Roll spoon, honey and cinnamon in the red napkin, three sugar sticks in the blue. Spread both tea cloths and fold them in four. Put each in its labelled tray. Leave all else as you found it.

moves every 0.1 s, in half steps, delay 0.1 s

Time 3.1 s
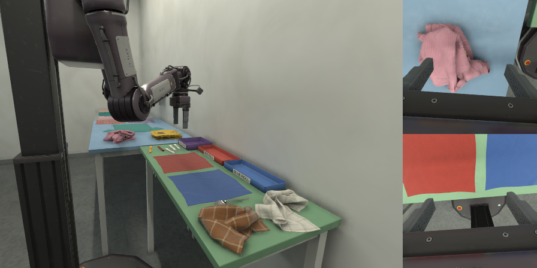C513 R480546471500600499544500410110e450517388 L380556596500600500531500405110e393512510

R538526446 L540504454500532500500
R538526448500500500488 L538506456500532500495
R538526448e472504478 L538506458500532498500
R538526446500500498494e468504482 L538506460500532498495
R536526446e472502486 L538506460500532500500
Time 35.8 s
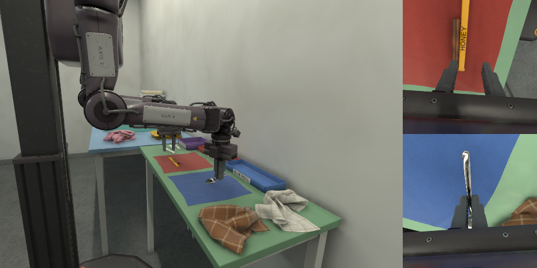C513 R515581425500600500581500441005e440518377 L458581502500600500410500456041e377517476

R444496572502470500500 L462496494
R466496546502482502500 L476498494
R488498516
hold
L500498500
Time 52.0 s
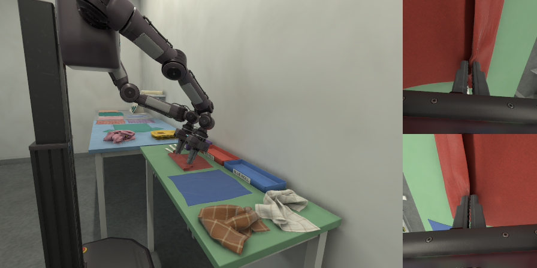C513 R487592486463591482582541540002e471481454 L468592523464591482418460460006e407511515

hold
L500498498
R496496496
hold
hold
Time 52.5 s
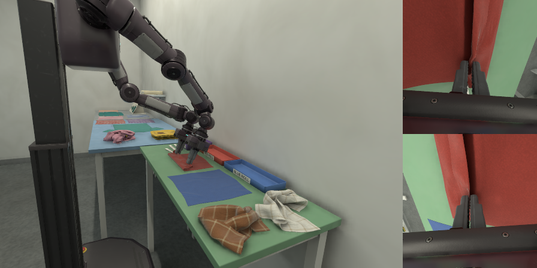C513 R487592486463591482582541540002e472481454 L468592522464591482418460460006e407511515

R498496496502500500507 L500498500
R500496496502500500516 L502498500500500500512
R502496498 L502498500
R500496498500500500519e496498506 L502498500500500500515
R500496498500500498500 L504496502500500498500
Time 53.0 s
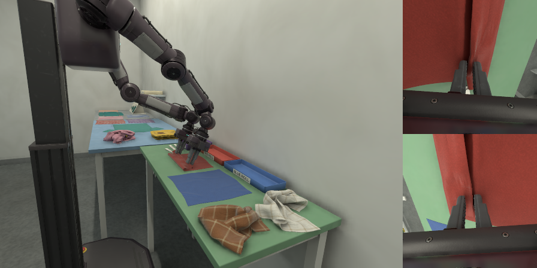C513 R488592486463591482582541540021e471481455 L469592523463591482418459460021e408510516

R500496498502500496503 L504496502502500496503
R500496498502500496500 L504498502502500496500
R504496496502500496500 L504498500502500496500
R504498498504500492500 L508496502504500492500
R508496502506500490500 L510498504506500490500
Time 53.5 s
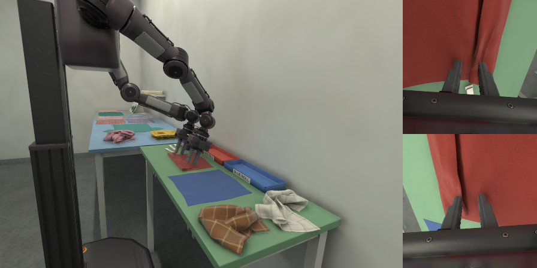C513 R489592487467593484584536541024e476479451 L471591524468593484416464459024e407511516

R512494502506500488500 L510498504506500490500
R512496502506500488503 L512498506504500488500
R514496504506500490500 L514498506504500488500
R514496504504500490500 L514496508506500488503
R516494504506500486500 L516494510508500486500
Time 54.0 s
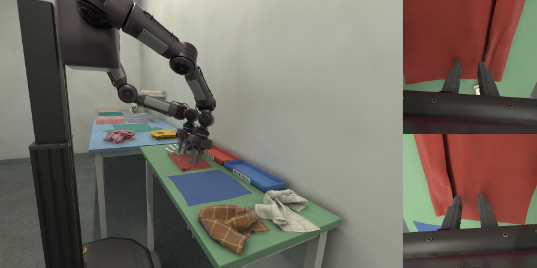C513 R494591488477597489587525543027e482476445 L475591526478597489413475458024e404512517

R518490506508500482500 L520490510508500482500
R522484504510500480500 L520486510508500482500
R522482504510500480500 L522482510510500482500
R524478506510500482500 L524478510510500480500
R522476506510500484500 L522478510508500482500
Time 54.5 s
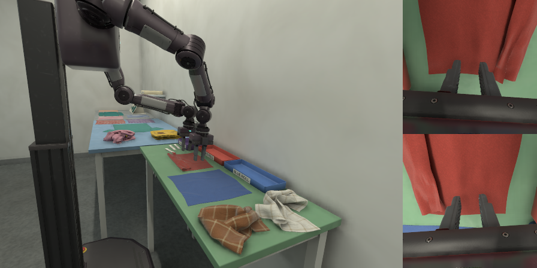C513 R500587490495600498590506544027e489472435 L482587529495600498410495456027e398514520

R514484502506500490500 L512486508504500488500
R504494500502500496500 L504494502502500496500
hold
hold
hold
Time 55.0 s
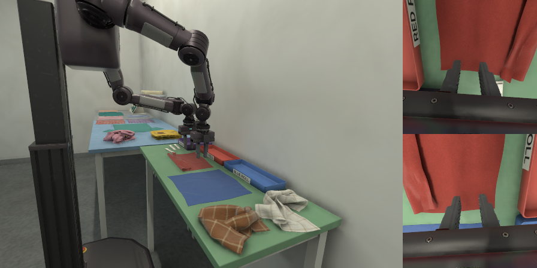C513 R503586491500600500590500544027e491470433 L484586530500600500410500456027e397514521

hold
L496498498
R496500498
L496498498
hold
hold
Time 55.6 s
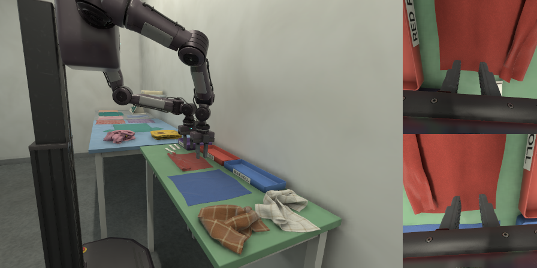C513 R502586491500600500590500544027e491470433 L483586530500600500410500456027e396514521

hold
R518516506500500500497 L522516508500500500497
R536532514500500500495 L542534518
R536534516 L542532520
R526526510 L528526514
R510516504 L512518504
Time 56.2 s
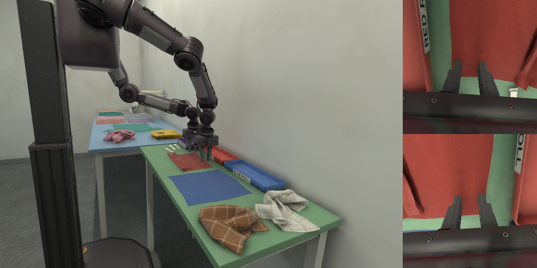C513 R509592494499600500590501544022e485476441 L491592533499600500410499456024e407509525

R500510498 L500510498
R496508496 L498506496
R496506496 L498506498
R498504498 L498506500500500500497
R498504498
